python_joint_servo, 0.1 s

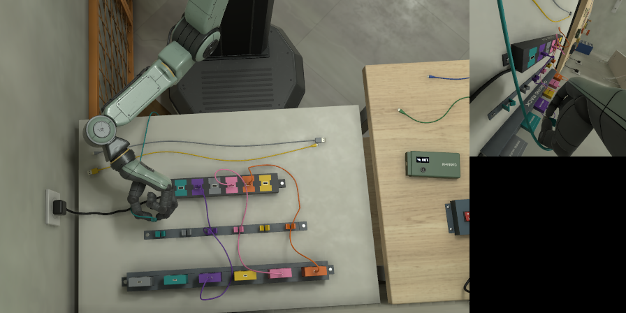R joints 44 19 83 69 -86 -158, 655 -244 967, 94 -4 -34, 1 100 -10, 1, tips 22 40 130, 25 67 131, 8 54 77, -13 51 68. Torso joints 697. Base. Camera 763 -54 2269, -20 1 -98, 5 100 0
arm.servo_j([0.770, 0.336, 1.442, 1.211, -1.495, -2.762])
arm.gripper.move(0.001)
arm.move_thumb(0.022, 0.040, 0.130)
arm.move_index(0.025, 0.067, 0.131)
arm.move_middle(0.008, 0.054, 0.077)
arm.move_ring(-0.013, 0.051, 0.068)
torso.move(0.697)
base.move(0.000, 0.000, 0.000)

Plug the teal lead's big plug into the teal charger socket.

arm.servo_j([0.775, 0.329, 1.459, 1.214, -1.502, -2.758])
arm.gripper.move(0.000)
arm.move_thumb(0.023, 0.047, 0.127)
arm.move_index(0.026, 0.061, 0.128)
arm.move_middle(0.008, 0.054, 0.076)
arm.move_ring(-0.014, 0.051, 0.068)
base.move(0.034, 0.000, 0.000)
